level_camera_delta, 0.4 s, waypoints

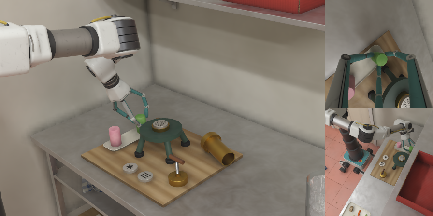R -144 812 1568, 36 89 28, 88 -23 -42, 37, tips 0 -23 199, 23 13 199, -22 13 200. Camera 873, -3 44 90, 100 8 0

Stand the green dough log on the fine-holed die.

R501475499500501500483t500505499i492496499m508494498
